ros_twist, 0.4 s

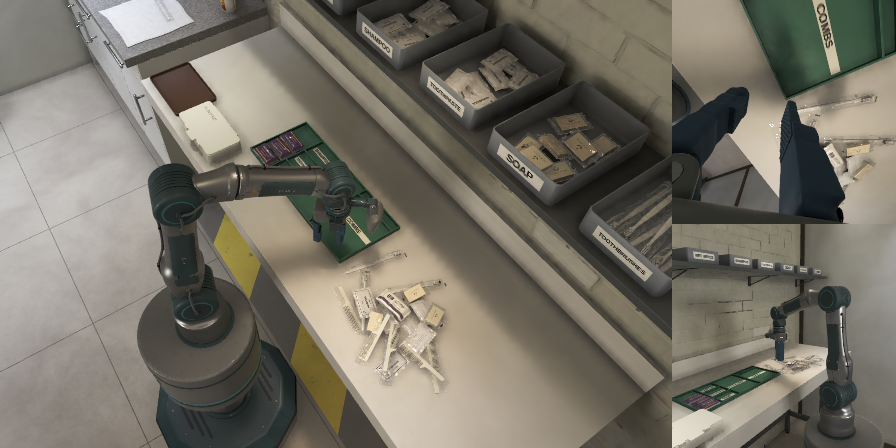R 429 -103 113, 1 2 -100, 77 -64 0, 44. Base. Camera -61 -843 1422, 32 49 -81, 84 -55 0

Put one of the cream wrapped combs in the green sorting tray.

twist: {linear: {x: -0.070, y: -0.266, z: 0.005}, angular: {x: 0.00, y: 0.00, z: -0.40}}
gripper: {position: 0.044}
cmd_vel: {linear: {x: 0.000, y: 0.000}, angular: {z: 0.000}}
